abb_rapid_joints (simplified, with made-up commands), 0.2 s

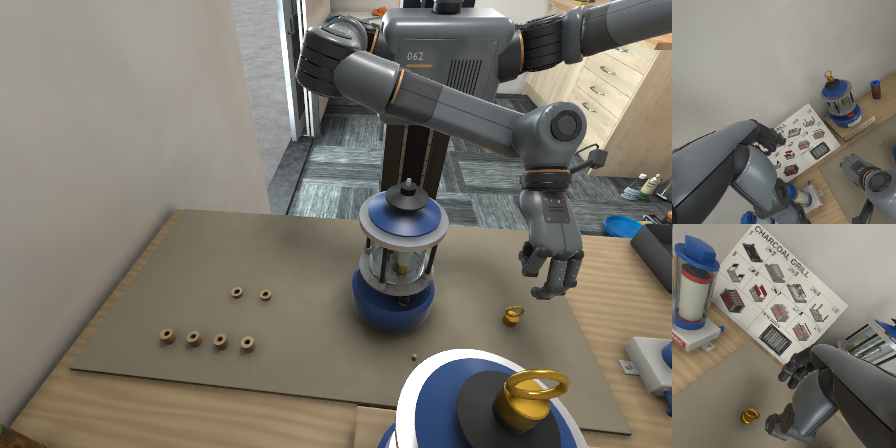R joints 96 30 -91 99 58 -73 96, 584 111 148, 0 -1 -100, 100 4 0, 48, tips 17 15 124, 26 79 124, 6 79 124, -13 40 66. L joints 103 75 -52 83 -92 100 -148, 540 200 500, -1 0 -100, -100 0 1, 96, tips 17 13 122, 29 -106 123, 6 -107 125, -18 -107 121. Torso joints 652. Base. Camera 952 -176 562, -75 -7 -66, -8 100 -2
T_ROB_R: MoveAbsJ [95.9,29.7,-90.8,98.7,57.8,-72.9,95.8], v10, fine, tool0;
T_ROB_R: g_MoveTo 47.7;
T_ROB_R: Set_thumb [16.7,14.9,123.7];
T_ROB_R: Set_index [26.5,79.0,124.4];
T_ROB_R: Set_middle [5.6,79.1,124.4];
T_ROB_R: Set_ring [-13.1,39.9,66.3];
T_ROB_L: MoveAbsJ [102.6,75.2,-51.8,83.3,-92.3,99.5,-148.0], v10, fine, tool0;
T_ROB_L: g_MoveTo 96.0;
T_ROB_L: Set_thumb [16.9,12.6,122.0];
T_ROB_L: Set_index [29.1,-106.0,123.5];
T_ROB_L: Set_middle [5.6,-106.9,124.6];
T_ROB_L: Set_ring [-18.0,-107.0,121.0];
Set_torso [651.8];
Set_base [0.0,0.0,0.0];

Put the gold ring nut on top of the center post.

T_ROB_R: MoveAbsJ [91.9,27.5,-94.2,97.0,52.4,-70.0,98.7], v200, fine, tool0;
T_ROB_R: g_MoveTo 47.6;
T_ROB_R: Set_thumb [16.8,14.9,123.7];
T_ROB_R: Set_index [26.8,79.0,124.4];
T_ROB_R: Set_middle [5.6,78.6,124.3];
T_ROB_R: Set_ring [-13.2,40.0,66.0];
T_ROB_L: MoveAbsJ [101.8,75.8,-51.7,84.4,-92.1,98.9,-147.6], v30, fine, tool0;
Set_torso [657.6];
